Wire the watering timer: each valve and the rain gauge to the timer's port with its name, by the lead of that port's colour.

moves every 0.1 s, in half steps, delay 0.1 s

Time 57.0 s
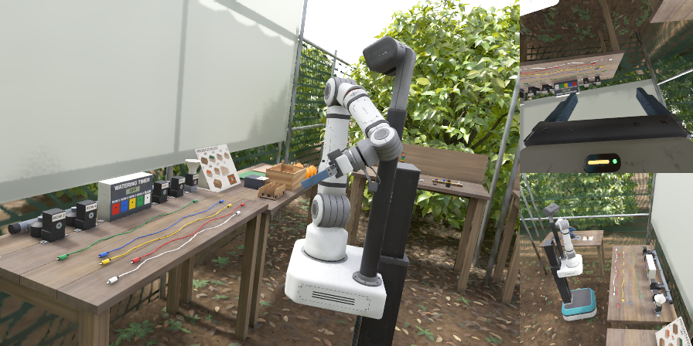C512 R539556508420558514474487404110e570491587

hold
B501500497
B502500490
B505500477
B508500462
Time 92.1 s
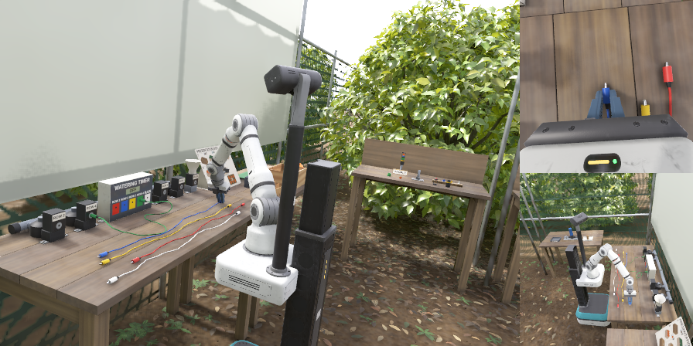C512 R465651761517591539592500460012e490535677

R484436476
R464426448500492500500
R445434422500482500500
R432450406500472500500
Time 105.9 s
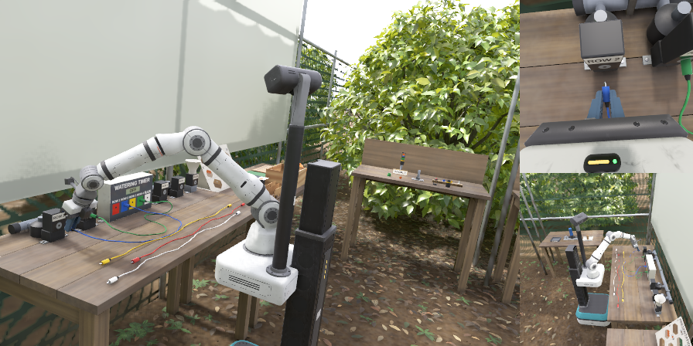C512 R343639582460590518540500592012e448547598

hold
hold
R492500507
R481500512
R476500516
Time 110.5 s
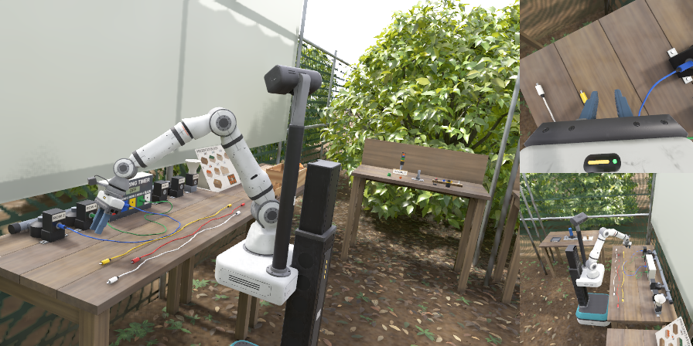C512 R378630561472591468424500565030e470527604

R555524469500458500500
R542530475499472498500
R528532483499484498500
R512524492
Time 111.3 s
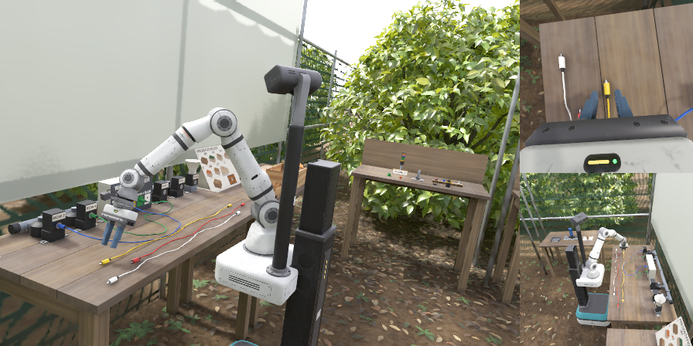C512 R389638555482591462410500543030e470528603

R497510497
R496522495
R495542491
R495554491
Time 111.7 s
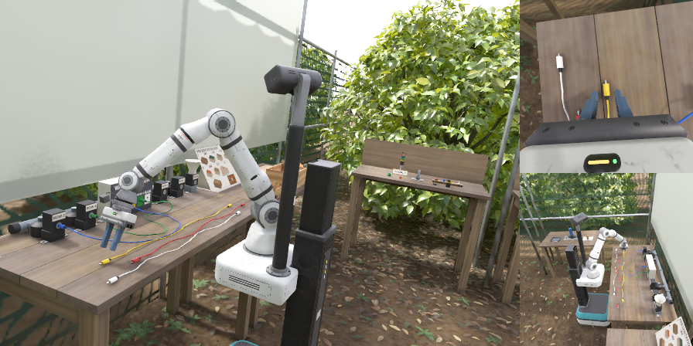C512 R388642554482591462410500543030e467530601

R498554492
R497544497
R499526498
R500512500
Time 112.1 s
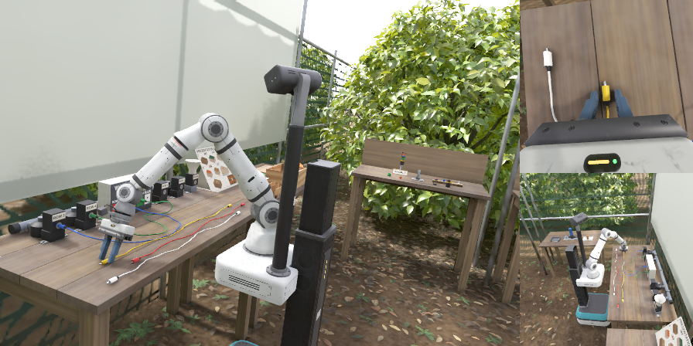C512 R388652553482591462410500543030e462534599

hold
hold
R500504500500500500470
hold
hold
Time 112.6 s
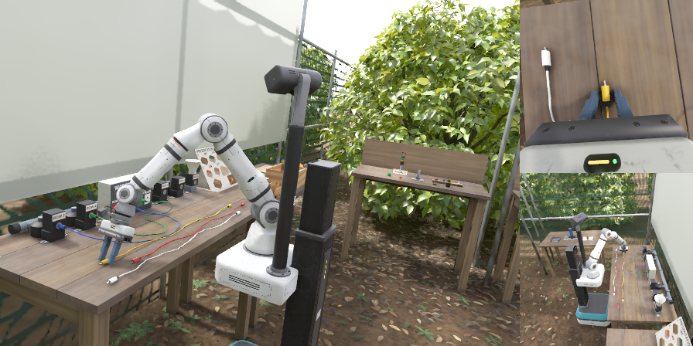C512 R388652553482590461410500543030e462534599

hold
hold
hold
hold
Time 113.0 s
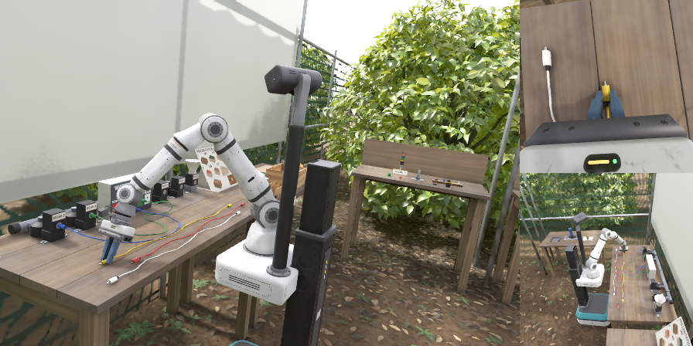C512 R388652553482590461410500543012e462534599

hold
R498498501
R499488502
R501460510
R504434526500502500500
R508424560500512500500
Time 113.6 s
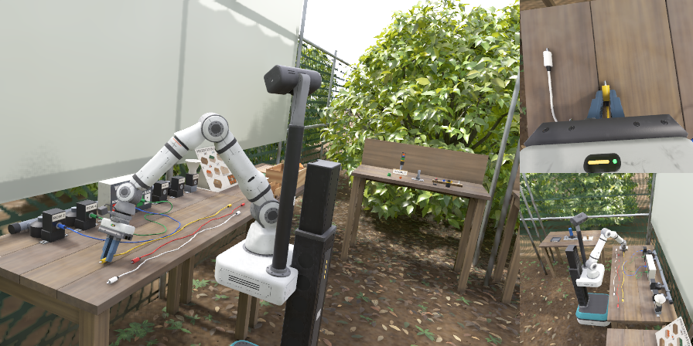C512 R388647554482591462410500543012e466530602

R509432593502524499500
R511448614500536500500
R510464616500542500500
R507476615502548499500
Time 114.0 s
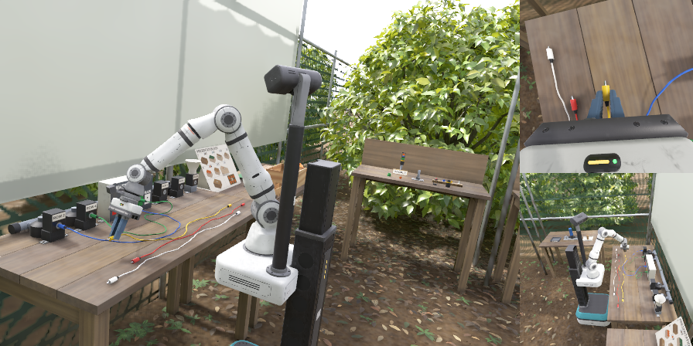C512 R389634573475590465420500559012e478522611

R507482613502550499500
R506488611500552500500
R506492609500554500500
R505494607502554499500
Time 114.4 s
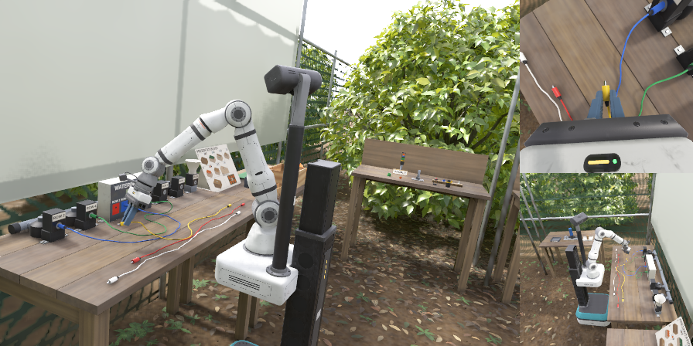C512 R390630596464590476445501584012e485518618

R505496605502554499500
R503498608502554499500
R501500608500554500500
R502504610500554500500
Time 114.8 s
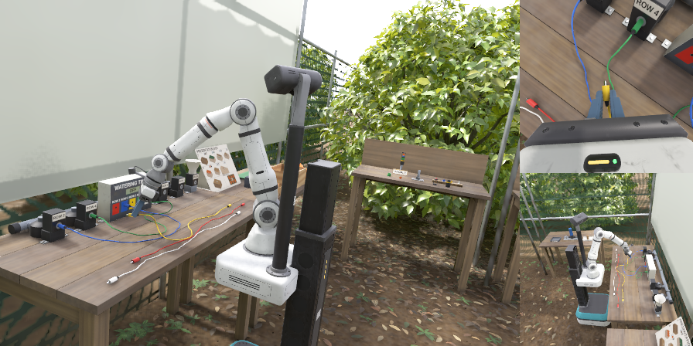C512 R391629618458590491480500598012e489517622

R502506612502554499500
R499510615502552499500
R497512620502550499500
R493518623502544499500
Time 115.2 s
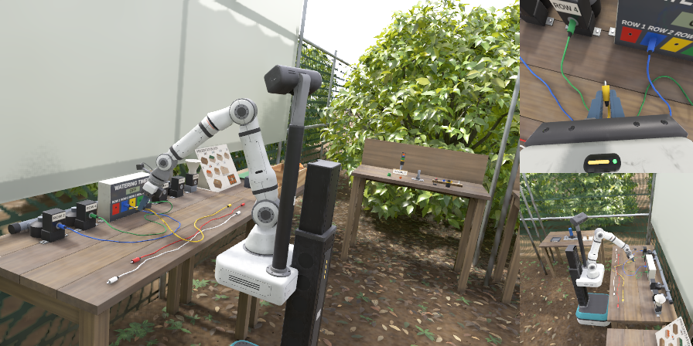C512 R391631641458591507517501599012e486518627

R488522621502538499500
R482526606500524500500
R475526589501512502500
R471524563
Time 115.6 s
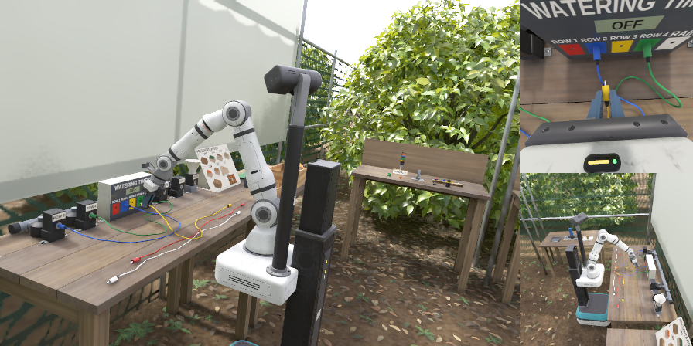C512 R388635664461591516539501592012e479522635

R472518538
R480508517502500499500
R490502507
R496500501
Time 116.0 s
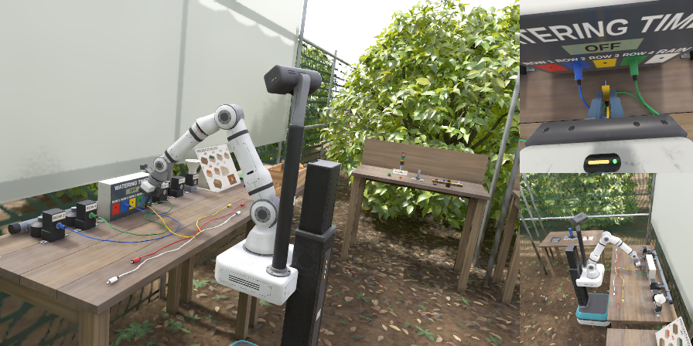C512 R383639672461590517540500592012e474525638

hold
hold
hold
R490498507
R479498515
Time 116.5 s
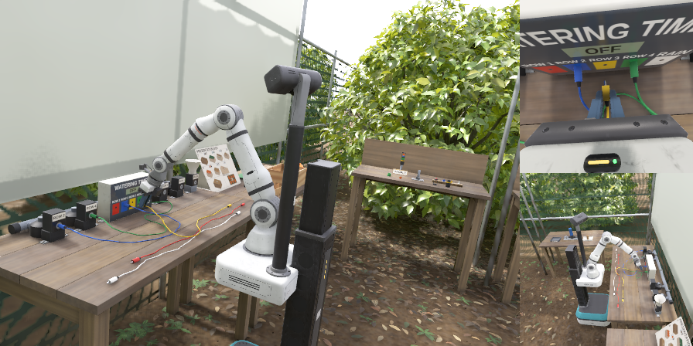C512 R382639672461590517540500592012e473526638

R474500518
R476498516
R480498510501500502500
R483498507
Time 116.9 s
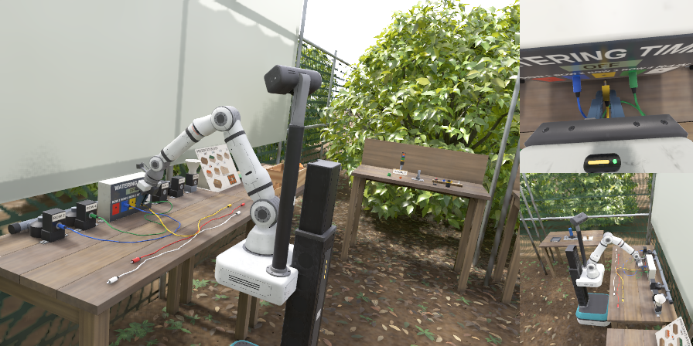C512 R377638675461590517540500592012e470528640

R485500507
R485500507
R486500510
R483500512
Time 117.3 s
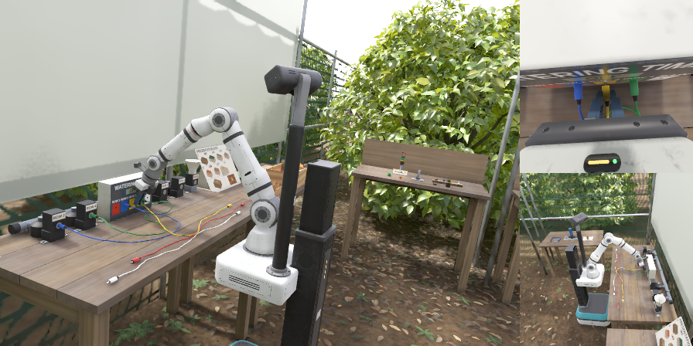C512 R375638676461590517539500592012e468529640

R479500513
R479500513
R481500512
hold
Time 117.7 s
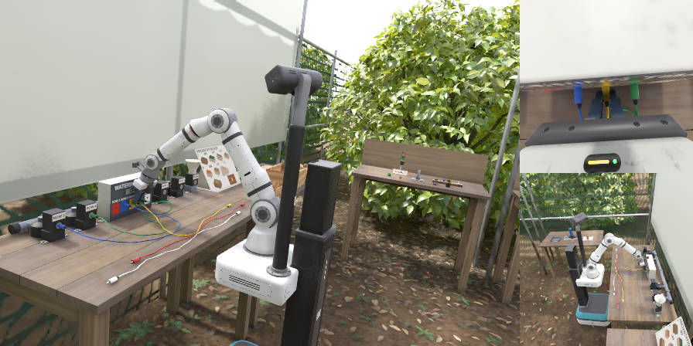C512 R374638676462591516540500592012e467530641

hold
R492500507
R503500503
R505500503
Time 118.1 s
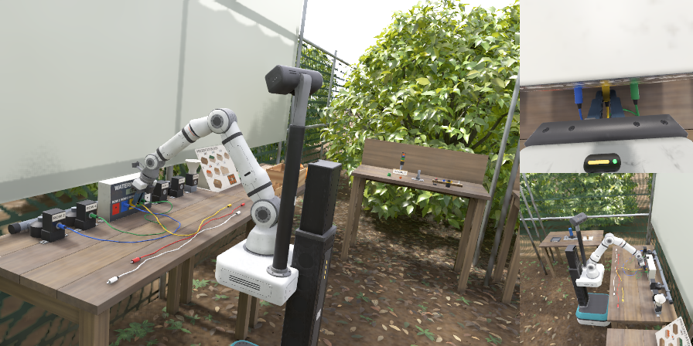C512 R374638676462591516540500592012e468530640

hold
hold
R504500501500502500518
hold
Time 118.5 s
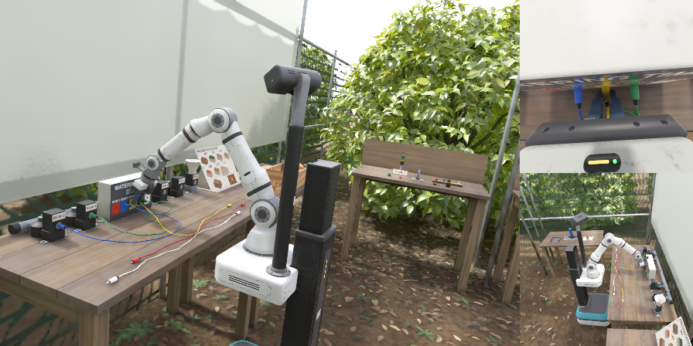C512 R374638676460590517539500592012e468529640

hold
R501498502
hold
hold
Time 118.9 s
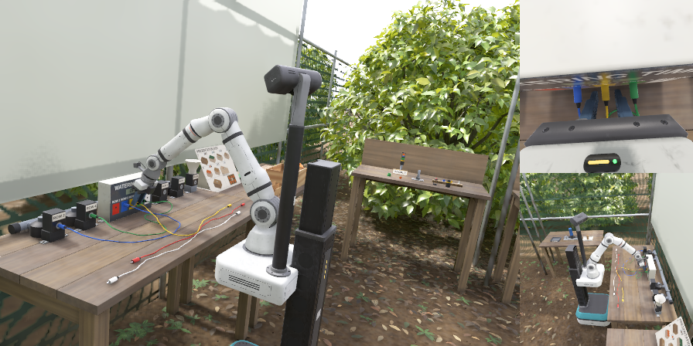C512 R374638676460590517540500592030e468529640

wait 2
R504494499
R508486500
R526472503
R546462513
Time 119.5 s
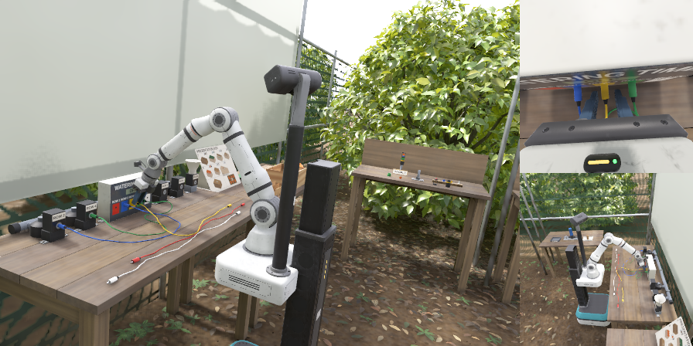C512 R376636677460590517540500592030e471527640

R574462532499510498500
R595468551499520498500
R604480561500532500500
R603486565500540500500
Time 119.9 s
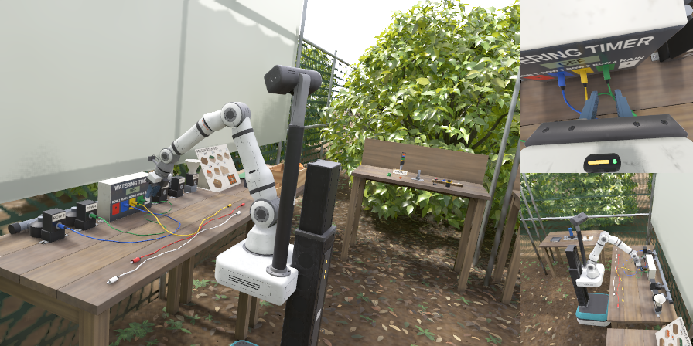C512 R393629686463590522551500586030e484521639

R599492564500546500500
R595496565501550498500
R592498562501552498500
R589498561500552500500
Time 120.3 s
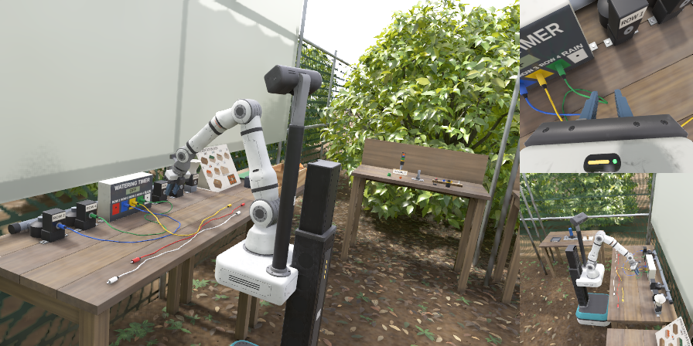C512 R413628699472590533577500564030e492518639

R587500559500554500500
R586502558502554499500
R584502556501554498500
R584502558499552498500
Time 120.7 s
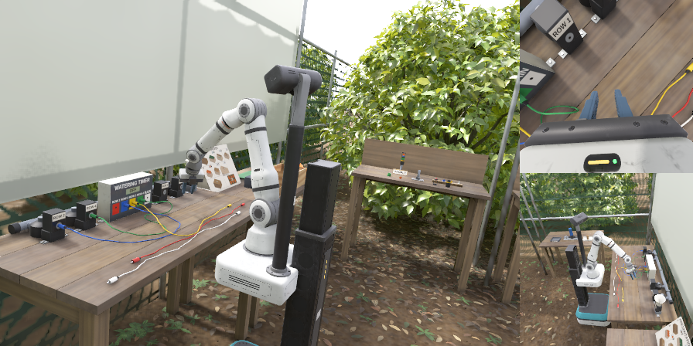C512 R430628711486590541595500531030e496517641

R585504560500552500500
R587506559502552499500
R589508559502552499500
R591508560500550500500
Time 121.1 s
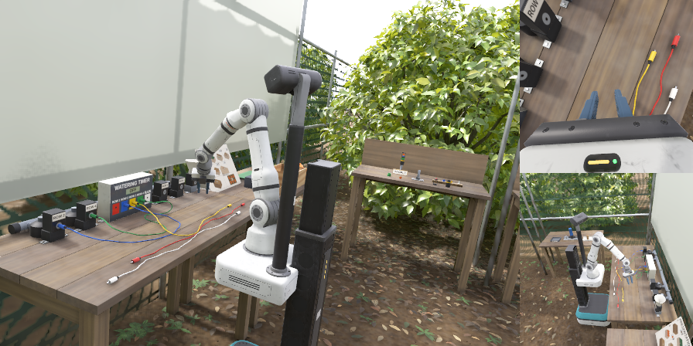C512 R448629724502590543600500495030e498518645

R594512562500548500500
R594514563499544498500
R589518561499536498500
R579520555502528499500
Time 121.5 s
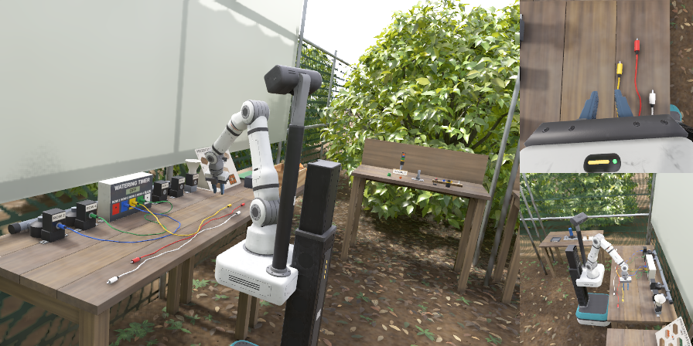C512 R467632737515591540594500465030e499520653

R560526540502516499500
R537526526
R517520514
R507512504
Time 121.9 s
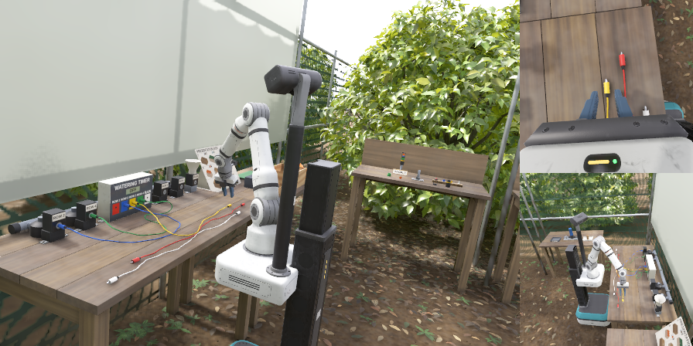C512 R476637743518590539591500458030e500522659

hold
hold
hold
R501508504
R502522508500502500500
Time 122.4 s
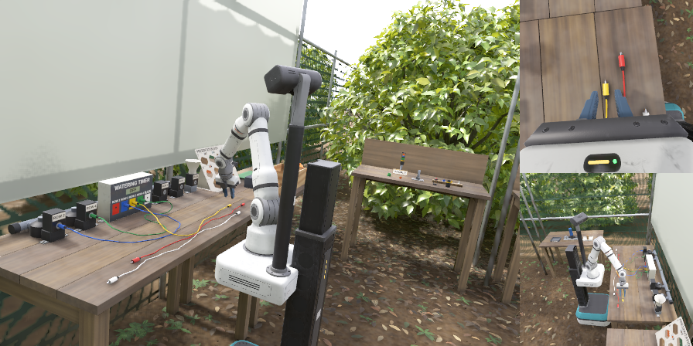C512 R476638743518590539591500458030e500522660

R503542511500504500500
R504556513500504500500
R503554511
R502542506
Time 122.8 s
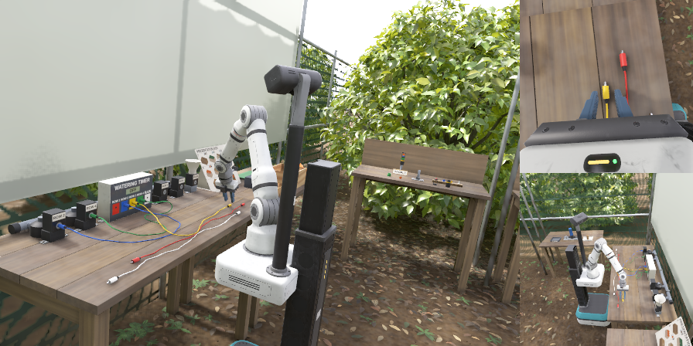C512 R477647745519590539590500456030e497526667

R501526502
R500514500
hold
hold
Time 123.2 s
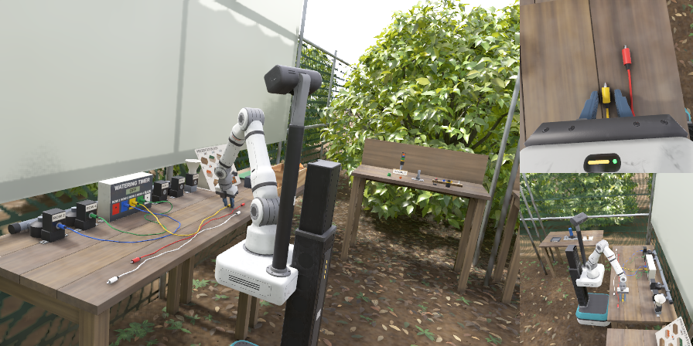C512 R477652746519590539590500456030e496528669

R500504500500500500470
hold
hold
hold
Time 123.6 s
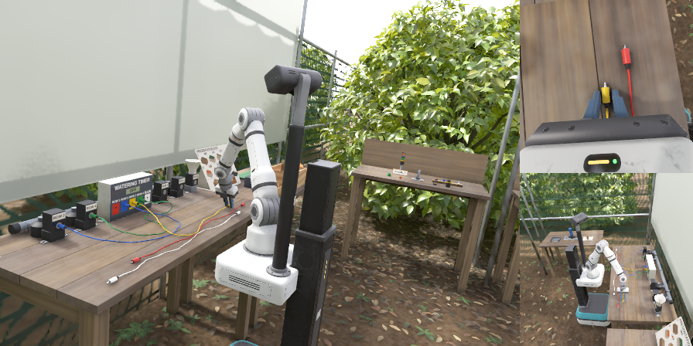C512 R477652746519590539590500456013e496528669

hold
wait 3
R500498500
R498486501
R494460502500494500500
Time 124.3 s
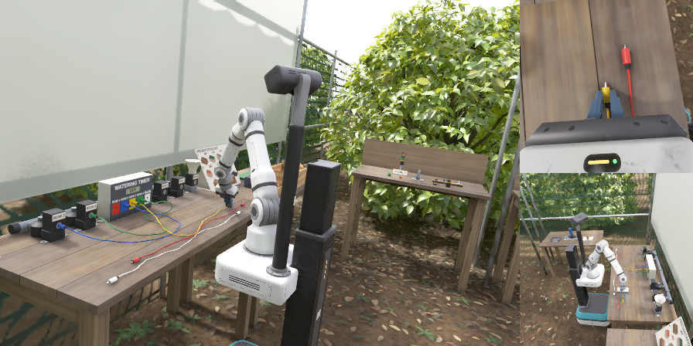C512 R477651746519590539590500456012e496527668

R487436504500486500500
R469430509500470500500
R452438514499454498500
R442454515499444498500
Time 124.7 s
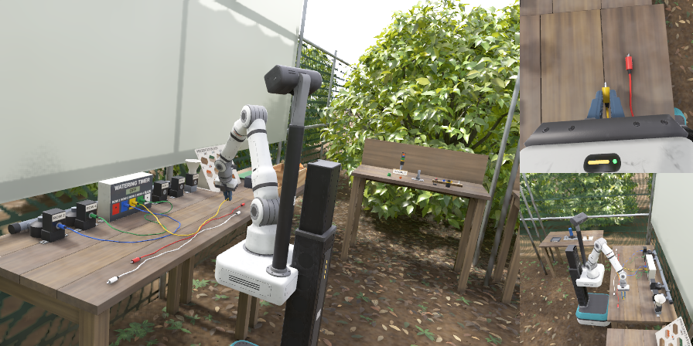C512 R473639747513590541595500470012e499523661

R438468517500440500500
R439478518500440500500
R441486518500440500500
R440490516500440500500
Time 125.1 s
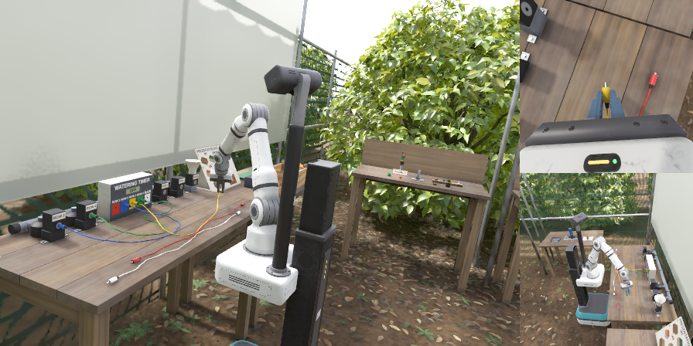C512 R460633751496590543599499511012e499523661

R441494513501440502500
R441496513498440501500
R442500515500438500500
R438504517500438500500
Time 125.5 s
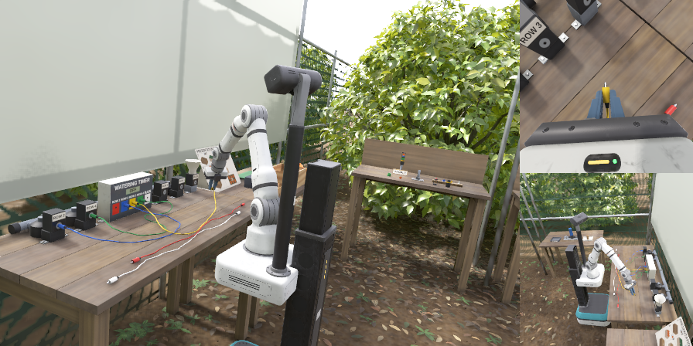C512 R448632753479590537586500551012e497525665

R438506515501440502500
R434510516501442502500
R432512518501444502500
R433518520500452500500
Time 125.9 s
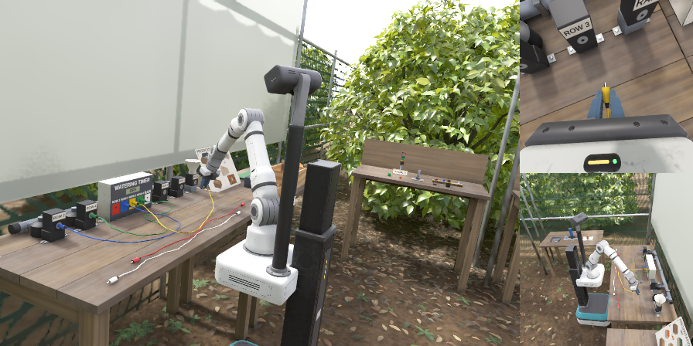C512 R435634757465590525558500581012e493532673

R437520521500464500500
R445520519500480500500
R457516515
R476508509
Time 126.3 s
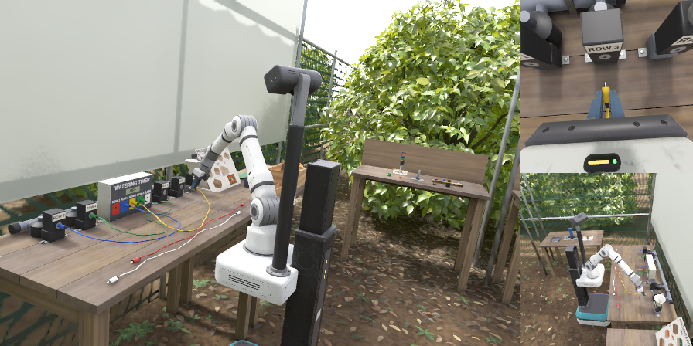C512 R423638761460590517539500592012e487539680

R489502505
hold
R498500501
hold
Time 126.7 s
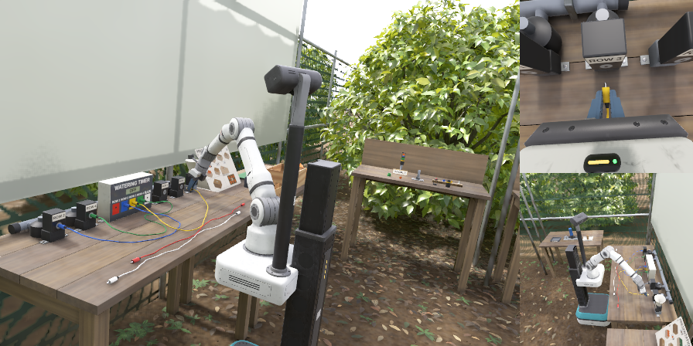C512 R420639762460590517540500592012e486540681

hold
hold
R492498509
R482498516
R474500518
